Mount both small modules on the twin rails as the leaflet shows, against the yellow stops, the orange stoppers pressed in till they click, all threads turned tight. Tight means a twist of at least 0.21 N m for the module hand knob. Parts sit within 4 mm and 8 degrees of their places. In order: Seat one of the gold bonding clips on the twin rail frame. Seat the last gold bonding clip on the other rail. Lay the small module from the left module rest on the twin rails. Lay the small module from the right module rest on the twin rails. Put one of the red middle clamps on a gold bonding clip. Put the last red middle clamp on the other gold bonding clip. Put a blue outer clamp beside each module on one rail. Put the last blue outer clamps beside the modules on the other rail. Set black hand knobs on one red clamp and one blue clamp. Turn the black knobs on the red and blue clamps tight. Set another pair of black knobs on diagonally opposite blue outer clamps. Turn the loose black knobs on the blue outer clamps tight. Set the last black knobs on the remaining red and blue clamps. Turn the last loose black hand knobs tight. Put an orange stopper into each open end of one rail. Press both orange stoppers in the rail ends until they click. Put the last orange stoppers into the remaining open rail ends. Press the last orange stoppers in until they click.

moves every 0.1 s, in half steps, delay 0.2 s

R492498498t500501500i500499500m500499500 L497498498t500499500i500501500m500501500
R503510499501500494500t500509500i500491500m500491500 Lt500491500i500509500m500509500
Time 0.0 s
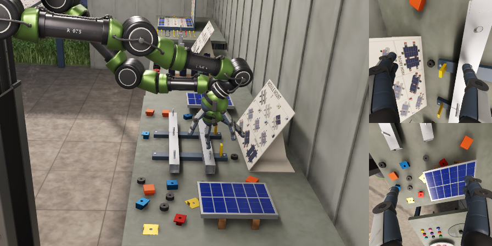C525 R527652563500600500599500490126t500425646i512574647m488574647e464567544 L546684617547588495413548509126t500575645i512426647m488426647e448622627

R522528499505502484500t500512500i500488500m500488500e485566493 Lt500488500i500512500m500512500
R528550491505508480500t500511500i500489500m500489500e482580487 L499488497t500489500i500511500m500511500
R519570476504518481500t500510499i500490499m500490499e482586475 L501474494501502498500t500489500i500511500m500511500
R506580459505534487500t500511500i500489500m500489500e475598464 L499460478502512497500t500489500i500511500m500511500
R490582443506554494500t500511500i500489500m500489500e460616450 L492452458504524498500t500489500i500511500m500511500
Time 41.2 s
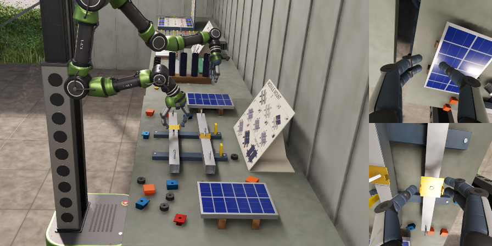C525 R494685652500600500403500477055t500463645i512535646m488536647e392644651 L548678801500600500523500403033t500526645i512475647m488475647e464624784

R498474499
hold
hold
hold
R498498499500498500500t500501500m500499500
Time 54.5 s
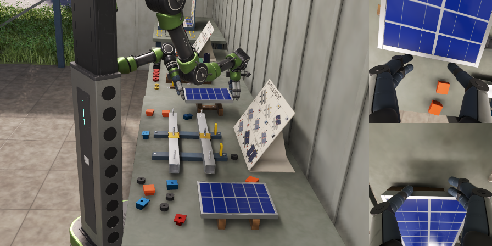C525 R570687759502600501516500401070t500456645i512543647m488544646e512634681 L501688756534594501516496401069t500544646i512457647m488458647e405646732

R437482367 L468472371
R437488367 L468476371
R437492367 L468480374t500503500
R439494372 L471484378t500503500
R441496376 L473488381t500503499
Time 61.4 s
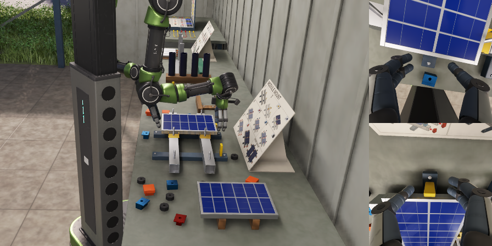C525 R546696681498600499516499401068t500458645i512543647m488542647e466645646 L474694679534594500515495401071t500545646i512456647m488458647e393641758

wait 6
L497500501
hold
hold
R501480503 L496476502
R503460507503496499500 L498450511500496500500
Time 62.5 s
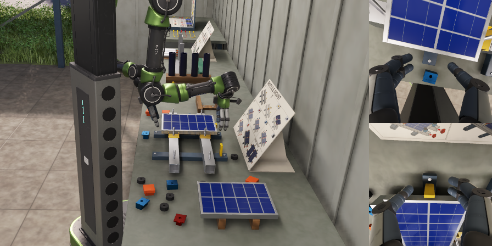C525 R548695681498600499516499401070t500456646i512543647m488543647e468645646 L472693679534594500515495401070t500544646i512457647m488458647e392641760

R498446527507484497500 L510428541499484502500
R491446550512468496500 L529426576501470503500
R480456584520446491500 L547436612501456503500
R472466609525430485500 L558452633501446503500
R464480626528420480500 L564470646501440503500
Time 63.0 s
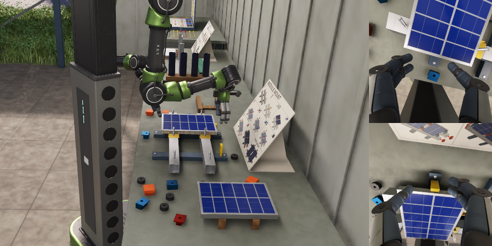C525 R547686688500600505531504405070t500456646i512543647m488543647e471646646 L476681690532595504529495404070t500544646i512457647m488458647e387640759

R461490631529418475500 L568480651502438501500
R460498630526420472500 L568490651504440498500
R462502622524424472500 L568496643505442496500
R469508598519438476500 L555506619505452496500
R478510571514456480500 L540510589502464497500
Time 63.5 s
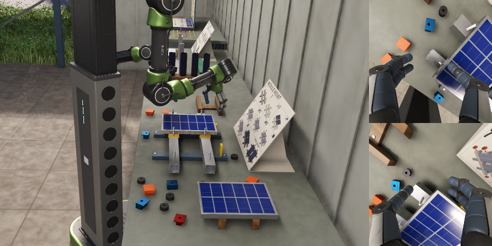C525 R540683715509596526579509440070t500456646i512543647m488543647e476646646 L490677721527595517566495425070t500544646i512457647m488458647e381640745

R488508539509476489500 L523510551502480497500
hold
R497500505503496499500 L501502505
hold
L498500499
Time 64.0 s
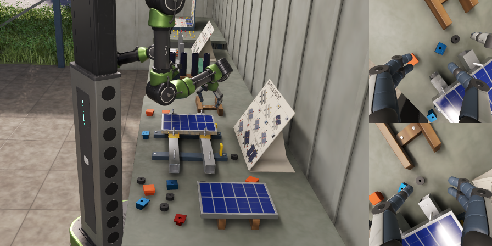C525 R537685725511593534590505457070t500456646i512543647m488543647e478646647 L495678733525594522577494436070t500544646i512457647m488458647e383641740

hold
B500499498
B500497493
B500494484
B500491475
B499488467
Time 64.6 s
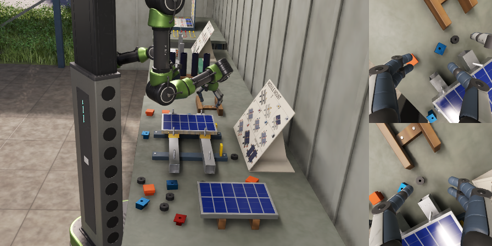C525 R538685724511593534590505456070t500456646i512543647m488543647e479646646 L496678732526594522576494435070t500544646i512457647m488458647e385641740

B499485459
B499483451
B499480444
B498478438
B498476433
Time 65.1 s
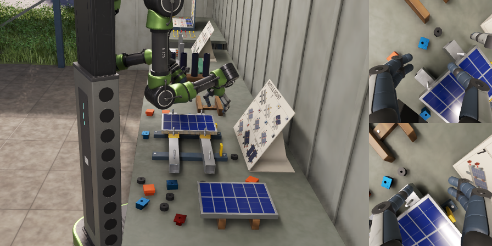C525 R546685704515593532584505445070t500456646i512543647m488543647e477646635 L505678718528594519567494426070t500544646i512457647m488458647e395641740

R498498496 B498474428
B498472423
B497471419
B497470417
B497470416
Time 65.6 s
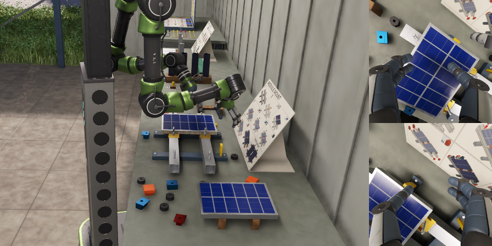C525 R555685658524593527565505424070t500456646i512543647m488543647e468646609 L520678682532594510544494410070t500544646i512457647m488458647e422641734

B497470415
B497470415
B498470416
B498470418
B497471421
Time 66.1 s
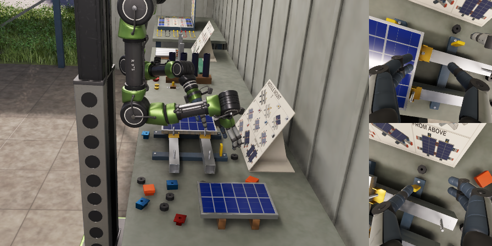C525 R550685612530593519542505409070t500456646i512543647m488543647e455646590 L523678645534594501518495402070t500544646i512457647m488458647e442641723

B497473425
B498475429
B499477434
B498478440
B498481447
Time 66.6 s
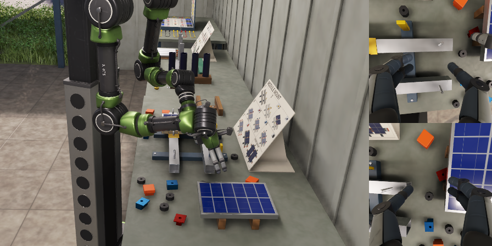C525 R531685564535593509512505401070t500456646i512543647m488543647e432646572 L515678603533594491487495401070t500544646i512457647m488458647e463641701

B499483454
B500486461
B500489469
B500493478
B500495487
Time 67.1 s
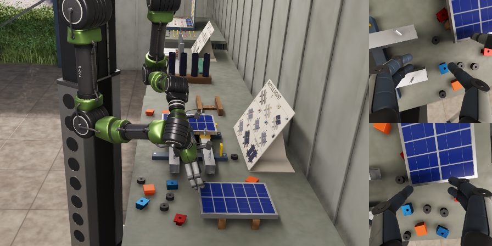C525 R515685542536593503495505400070t500456646i512543647m488543647e421646566 L506678583531594485471495405070t500544646i512457647m488458647e469641690

hold
hold
L502498501 B500500500
R497498501 L519492492501498503500
R495500497500502500500 L543486479501496505500
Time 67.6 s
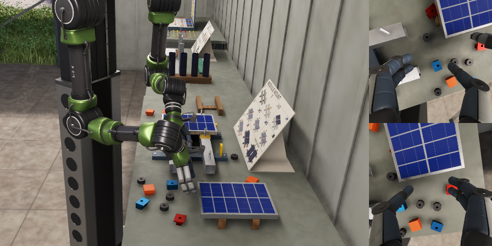C525 R510685536536593502491505401070t500456646i512543647m488543647e417646565 L503678578530594484467495406070t500544646i512457647m488458647e471641686

R491500495 L582484456504494509500
L615488441504492512500
R495500497 L638490429505490515500
L650494424504490516500
L653496424506490517500
